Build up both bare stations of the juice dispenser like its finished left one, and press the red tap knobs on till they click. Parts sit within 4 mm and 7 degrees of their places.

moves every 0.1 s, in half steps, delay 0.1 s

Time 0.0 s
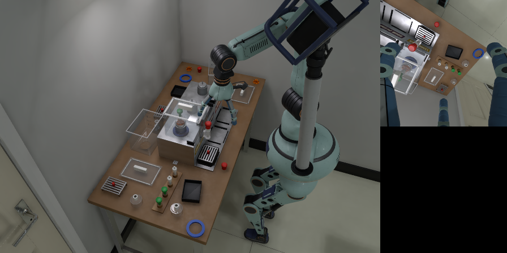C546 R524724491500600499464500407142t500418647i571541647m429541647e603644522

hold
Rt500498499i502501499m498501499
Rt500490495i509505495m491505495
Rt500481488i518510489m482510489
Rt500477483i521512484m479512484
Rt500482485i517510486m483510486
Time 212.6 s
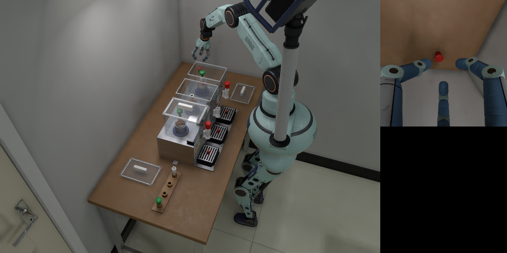C546 R509799696482597515425477561046t500469647i527515646m474515647e552691621

R498574544
R498558530503502503500
R499540516
R499518507
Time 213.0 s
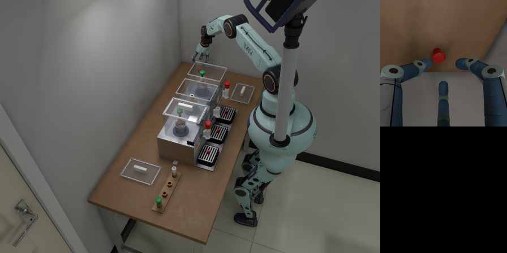C546 R509814706480596517427473563046t500469647i527515646m474515647e553709628

R499506501
hold
hold
R500516500
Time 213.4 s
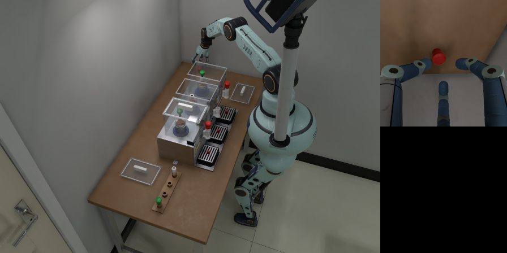C546 R509817707479596518428473563046t500469647i527515646m474515647e553711628

R500532503
R500540503
R501538501t500504500i497498500m503499500
R500534500t500505499i495497499m505497499
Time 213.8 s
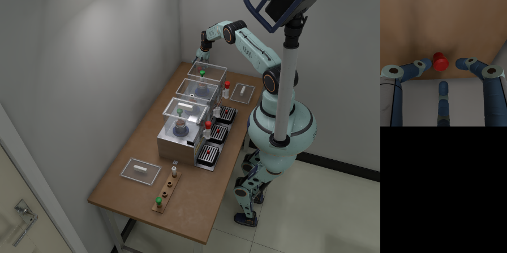C546 R509823707479596518427473563046t500469647i527515646m474515647e552716629

R500528500t500503500i497499500m502499500
R500516500t500506498i494497498m506496498
R500506500t500500501i500500501m499500500
Rt500499501
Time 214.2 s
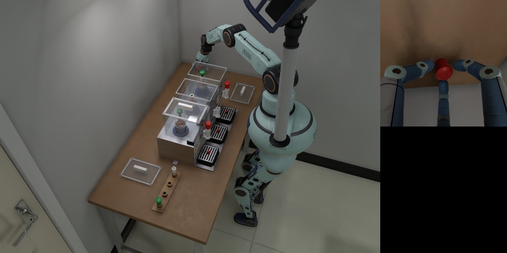C546 R509828708479596518428473563034t500475646i522513645m478512646e552721629

Rt500504501i498499501m503498501
Rt500511500i490494500m509495501
Rt500509500
Rt500503500i498499500m502499500
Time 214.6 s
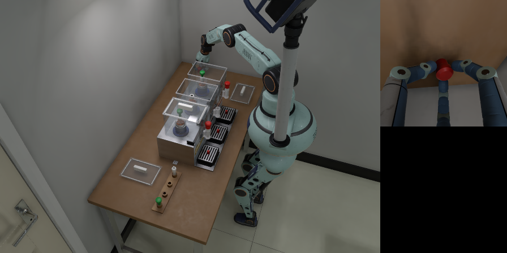C546 R509828707479596518428473563027t500480647i519511647m481511647e552721629

Rt500506497i493496496m507496496
R500502500499502501500t500512493i486492491m515492491
Rt500516492i480489488m520489488
R500500500500500500500i481489489
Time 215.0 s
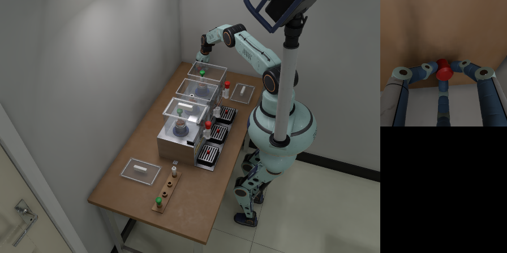C546 R509828707479596518428472564025t500481647i518511647m482510647e552721629

Rt500514493
hold
hold
R494476494
R489452486
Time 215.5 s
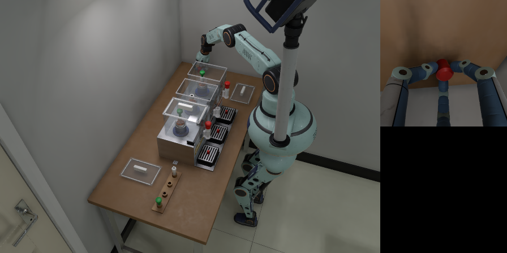C546 R509828707479596518428472564024t500481646i518510646m482510646e552721629

R473434467
R459424450
R446424435
R441430426
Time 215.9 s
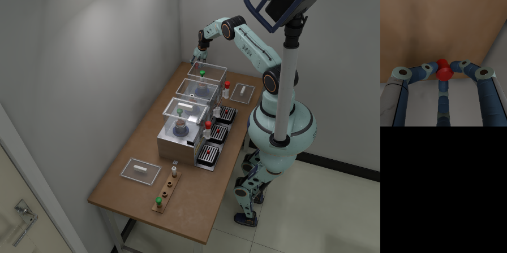C546 R504817702479596518428472564024t500481646i518510646m482510646e549706625

R441436423
R441436421
R442438416
R444438415
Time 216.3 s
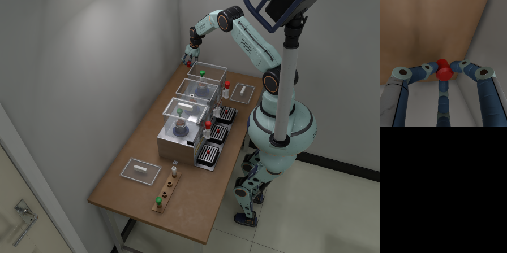C546 R490800684479596518428472564024t500481646i518510646m482510646e543689614

R448440416
R448440414
R451440411
R452442409
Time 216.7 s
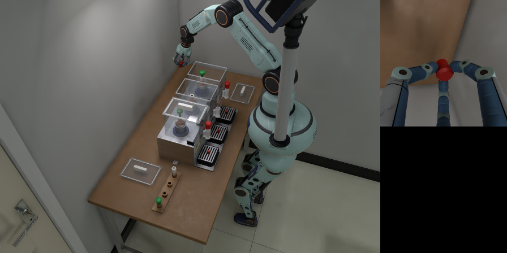C546 R478787665479596518428472564024t500481646i518510646m482510646e539676601

R455444409499500499500
R458444407
R461444404
R462446402i481491490
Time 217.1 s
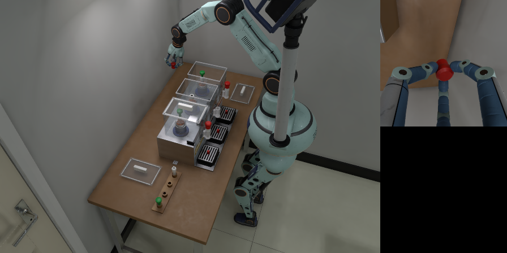C546 R470775647480596518428473564024t500481646i518510646m482510646e538665588

R465448402
R469450401
R472450398
R476450397
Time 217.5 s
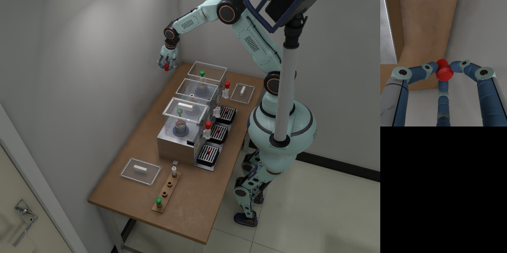C546 R461762622480596518428473564024t500481646i518511646m482510646e539657575

R479452397499498499500
R482454394
R486454392
R490458400
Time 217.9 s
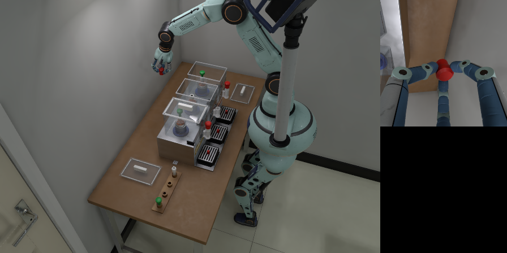C546 R456751599480596518427473563024t500481646i518511646m482510646e542651564

R495474438
hold
hold
R500502503
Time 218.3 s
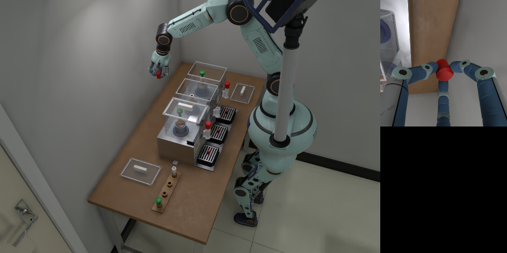C546 R455745585480596518427474563024t500481646i518511646m482510646e545649558

R500498492
R500482452497500500500
R499468411
R500464390
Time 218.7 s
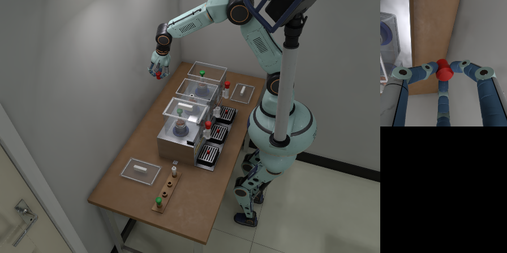C546 R455744581481597517427474564024t500481646i518511646m482510646e545648556

R505468385499502499500
R509474384
R513480385
R517490384
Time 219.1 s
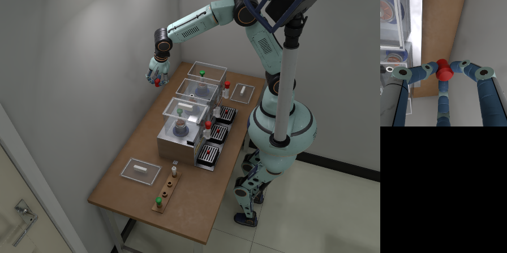C546 R456737556481597516428475564024t500481646i518511646m482510646e549645548

R519500386
R522508386
R526516387
R530528391
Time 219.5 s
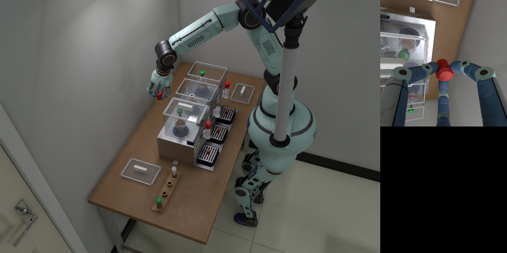C546 R460736530481597517428475564024t500481646i518511646m482510646e551644540

R531540395499498499500
R529558407
R526576418m519491490
R524592434497500500500
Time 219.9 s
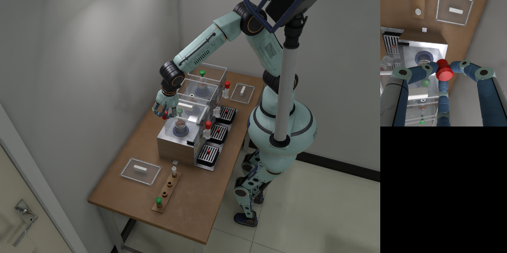C546 R467745507482597517427475564024t500481646i518511646m482510646e549646531

R520600449
R516608462
R510612470
R509616477
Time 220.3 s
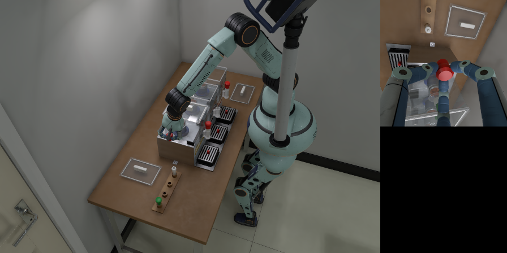C546 R471764496482597516427476564024t500482646i518511646m482510646e541654522

R509614483
R507606487
R506592489
R503568492
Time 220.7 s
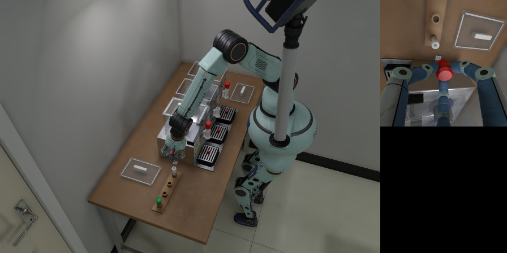C546 R473789491482597516427476564024t500482646i518511646m482510646e531666514

R501546496
R501522499
R500506500t500511495i480491489m520491489
R500500500
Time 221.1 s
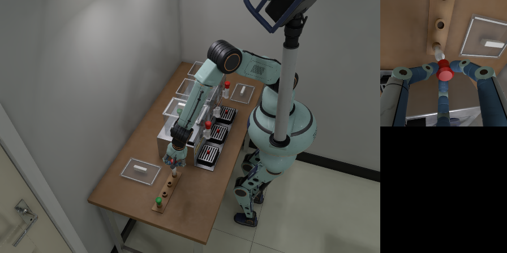C546 R473803490482597516427476564023t500483645i519509646m482510646e527673510

hold
R500500500499500499500
R500502503496500493500i479492489m520492489
R499504507492500489500
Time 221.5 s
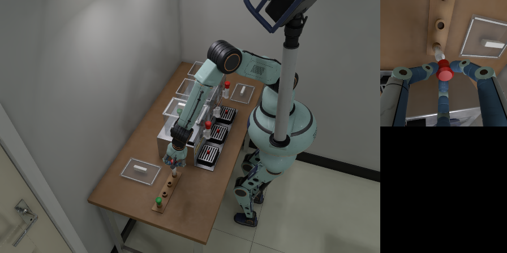C546 R473803490482597515427476564023t500482646i518510646m482510646e527673511

R497504508489500489500
R497502506490500490500
R497502503494500494500
R500502500497500497500
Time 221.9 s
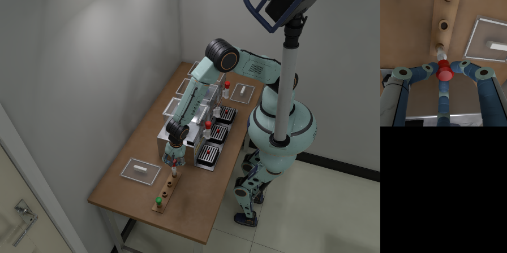C546 R473804491490599509426487566024t500482646i518511646m482511646e525673514

hold
hold
hold
R497504500499500499500
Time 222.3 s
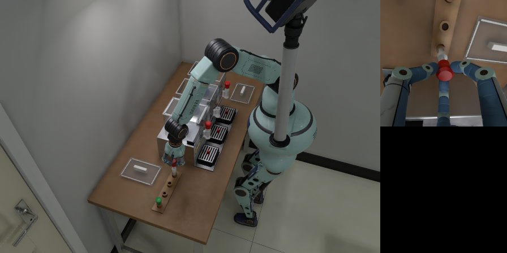C546 R473804491491599507426488566024t500482646i518511646m482511646e524673514

R497508500497500497500
R499512501
R499512501
R500510500
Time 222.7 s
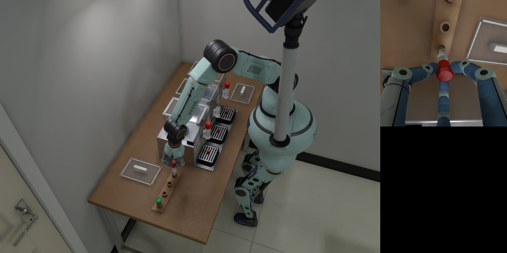C546 R473806491492600506425490566024t500482646i518511646m482511646e523675515

R500510500
R500510500
R500508500
Ri479492489m520491489
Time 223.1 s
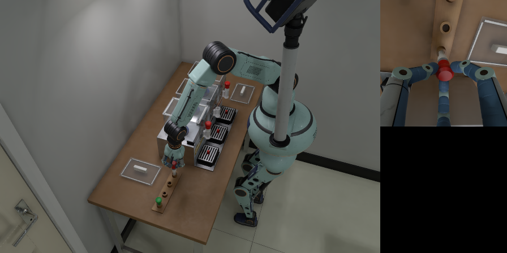C546 R473808491492599506425490566024t500482646i518511646m482511646e522676514

hold
hold
Rt500517492i473487483m527487483
R500502500t500530480i460478463m541478463
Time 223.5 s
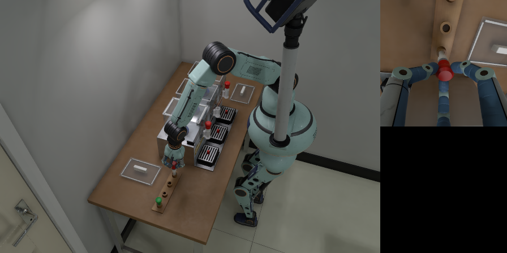C546 R473809491492599506425490566024t500482646i517512646m482511646e522677514

R500506500t500540468i453473444m548474444
R500508500i453473443m549475443
R500510500t500536471m551478442
R500510500t500535473i457468446m552480443
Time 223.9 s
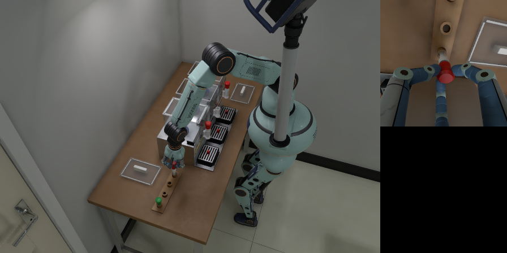C546 R473810491492600506425490566021t500486643i514515645m479506645e522677514

R500510500t500523483i462462446m546496457
R500512500t500506500i490474486m524497482
R500512500t500475520i530497520m485519517
R501510501t500476518i525493517m492516512
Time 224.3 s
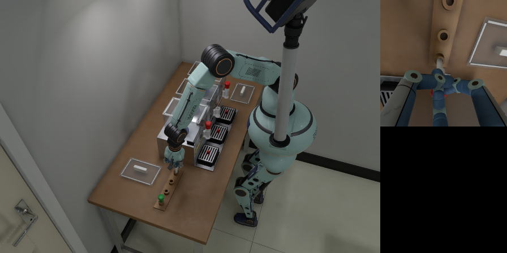C546 R473812491492599506426490566011t500510629i485513629m499489635e521679513

Rt500477516i524499514m486515509
Rm492514504
Ri508499503m494511503
R500498500m498508501
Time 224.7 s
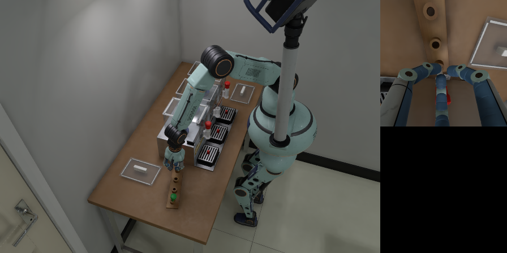C546 R473813491492599506426490566013t500486647i510511646m485504646e521680513

Rm500508502
R500500500m501506501
hold
Rm501502500
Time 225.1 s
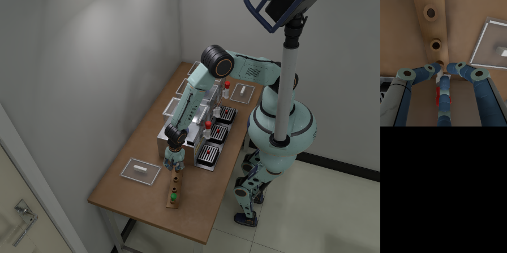C546 R473813491492599506426490566016t500485647i513507646m486511648e521680513

R500502492m501500500
R503502475499498496500
R503506458497496494500t500495499i505503500m496499499
R502510448496494496500m496499499
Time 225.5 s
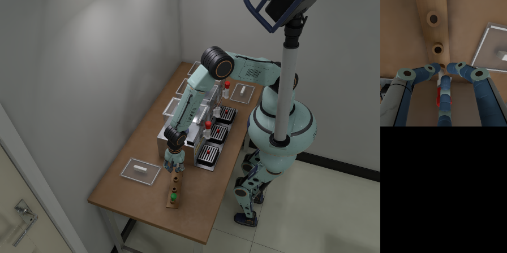C546 R473813487494600505425492565015t500485647i513507646m487512648e521681512

R500512443494494494500t500491500i508504500m493501499
R500512443494496494500
R499514448494496494500t500492500i507504500m493503500
R500512455496496496500t500495500
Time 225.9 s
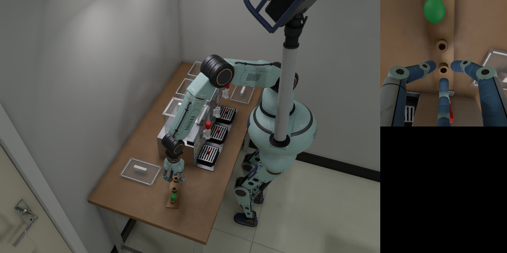C546 R474816475498600502422497563031t500476647i520511646m480512646e520686506

R500508466497496497500
hold
hold
hold
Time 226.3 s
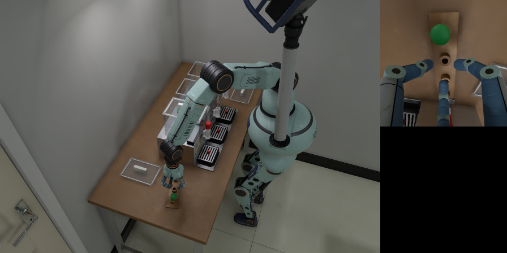C546 R474818469500600500421500561039t500472647i524514646m476514647e520690503

hold
R497516500
R496532501
R497540503
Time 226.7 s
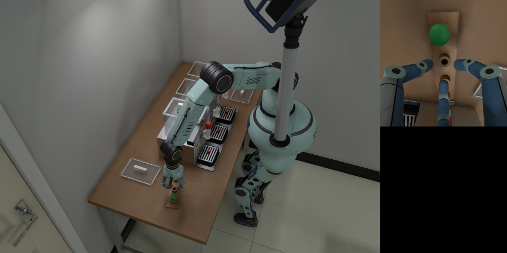C546 R473820469500600500421500561040t500472647i524514646m476514647e520691503

R499540501t500503500i497498500m503498500
R500536500t500504499i496498499m504497499
R500530500t500503500i497499500m502499500
R500518500t500504499i496498499m504498499
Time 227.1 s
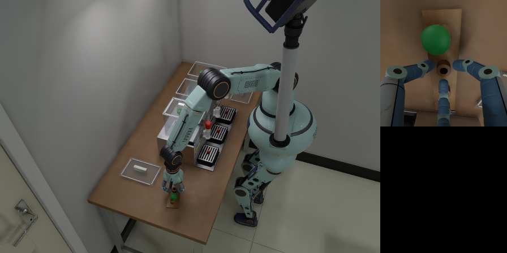C546 R473828469500600500421500561034t500475646i522512646m479512646e517697502

Rt500499500i501501500m500501500
R500500500499500499500t500500501i500500501m500500501
Rt500505501i497498501m504498501
Rt500502500i500499500m501499500
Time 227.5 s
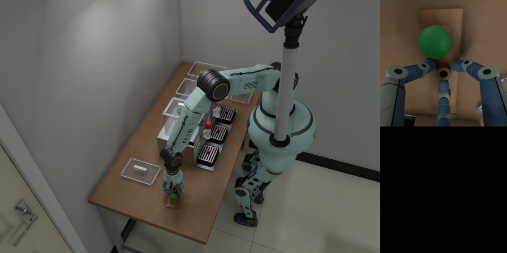C546 R473830469500600500421501561033t500476647i521512646m479512647e517699501

Rt500505498i493496498m507496497
Rt500506500i496498500m505497500
Rt500504501m503498501
Rt500499500i501500500m500499500
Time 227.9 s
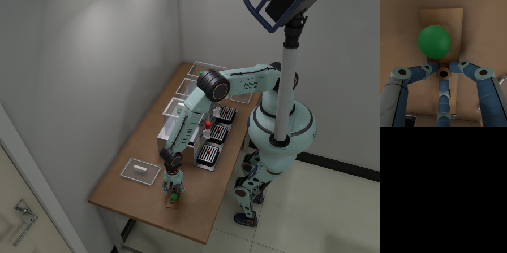C546 R473830469500600500421501561022t500481647i517510646m483510647e517699502

Rt500503497i495497497m506497496
Rt500507495i490494494m511494493
Rt500509496i488493494m513493493
hold
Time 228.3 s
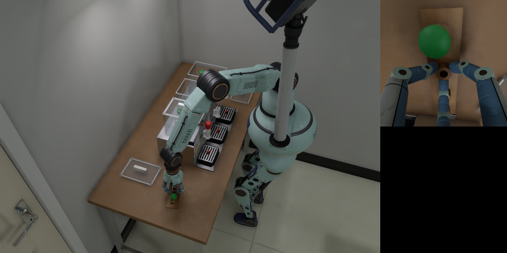C546 R473830469500600500421501561020t500482646i516509645m485509646e517699502

Rt500505498i493496497m507496496
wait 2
R494498497500504500500
R489498494500508500500
R484500493500512500500
R482500490500514500500
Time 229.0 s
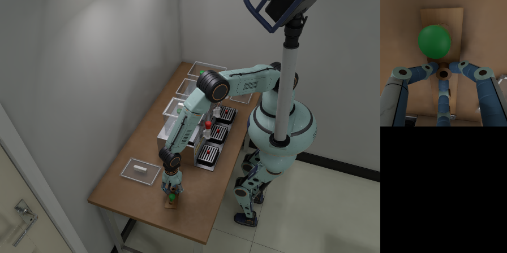C546 R471830468500600499423501564020t500482646i516509645m484509645e517700501

R480498489501514501500
R482500487501514501500
R482500487500514500500
R480498489500514500500
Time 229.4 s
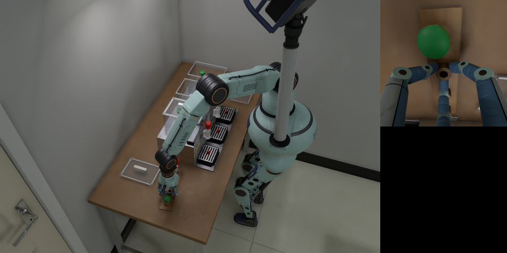C546 R468830466500600500430500571020t500482646i516509645m484509645e516704501

R479498490500514500500
R482500490500514500500
R486500491500512500500
R490498493499508501500
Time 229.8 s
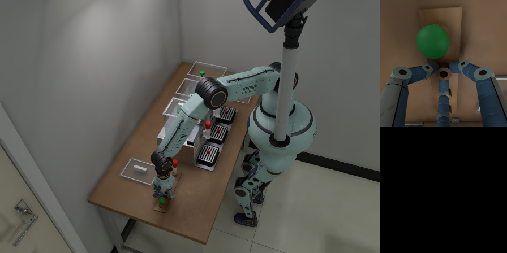C546 R463830464501600500439500579020t500482646i516509646m484509645e515708500

R494498497
hold
R500500500
hold
Rt500504499i494497498m506498498
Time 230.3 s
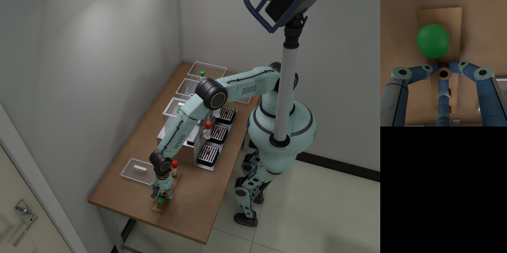C546 R462830463500600500441500580021t500482646i516509646m484509645e515709500

Rt500501499i498499499m502499499
Rt500499500i501500500m499500500
Rt500497500i503502500m497501500
Rt500496500i504502500m496502500
hold
Rt500497500m497502500
Rt500497500i502501500
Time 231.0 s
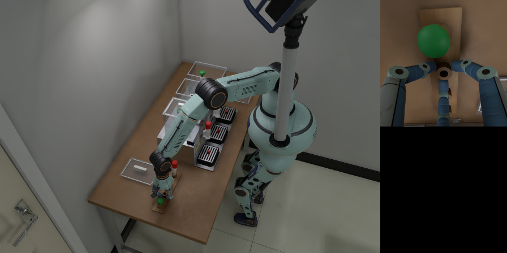C546 R462830463500600500441500580029t500478646i520511646m481511646e515709500

R500496500t500498501m498501501
R500478500t500498501i501501501
R500456503500502500500t500493501i506504501m493504501
R504428510500508500500
